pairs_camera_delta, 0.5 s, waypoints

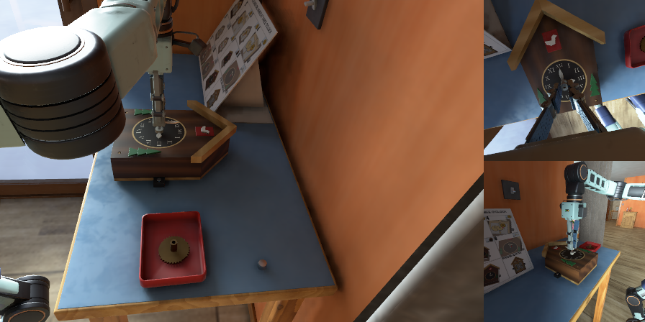R -182 -103 722, -12 74 66, 15 67 -73, 17. Camera 540, 13 -74 -66

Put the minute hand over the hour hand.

position x=-1 y=+5 z=+5 grip=-17
